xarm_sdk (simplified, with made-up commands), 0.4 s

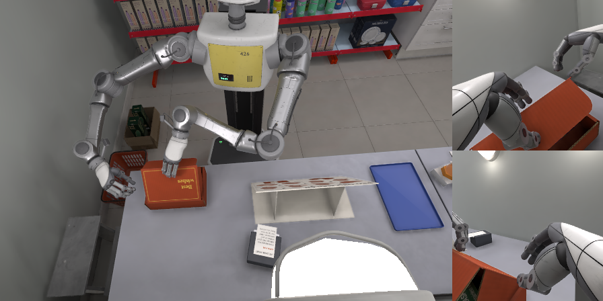R 633 -365 973, -1 68 -73, 86 37 33, 26, tips 15 30 134, 25 72 135, 6 71 135, -11 72 132. L 528 -223 991, 12 -24 -96, -99 0 -13, 55, tips 13 -15 134, 25 -86 136, 7 -86 136, -11 -87 131. Base. Camera 952 156 1886, -50 -15 -85, -17 98 -7
right.set_servo_cartesian([632.7, -365.3, 972.8, 155.5, -36.3, 128.5])
right.set_gripper_position(212)
right.move_thumb(15.1, 29.6, 134.2)
right.move_index(24.9, 71.9, 135.3)
right.move_middle(6.5, 71.4, 134.9)
right.move_ring(-11.0, 71.9, 131.6)
left.set_servo_cartesian([528.4, -222.9, 991.1, -172.5, -13.9, -92.1])
left.set_gripper_position(449)
left.move_thumb(12.7, -15.1, 134.3)
left.move_index(25.2, -86.1, 135.7)
left.move_middle(6.5, -86.1, 135.7)
left.move_ring(-11.4, -86.6, 130.9)
base.move(0.0, 0.0, 0.0)

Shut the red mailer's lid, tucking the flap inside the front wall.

right.set_servo_cartesian([651.6, -336.4, 973.6, 157.7, -26.4, 141.8])
right.set_gripper_position(214)
right.move_thumb(15.0, 29.5, 134.2)
right.move_ring(-11.0, 72.0, 131.6)
left.set_servo_cartesian([528.7, -222.9, 988.1, -172.1, -14.0, -92.2])
left.set_gripper_position(444)
left.move_thumb(12.9, -15.4, 134.3)
left.move_index(25.1, -85.8, 135.7)
left.move_middle(6.4, -85.4, 135.6)
left.move_ring(-11.4, -86.7, 130.9)
base.move(0.0, 0.1, 0.0)
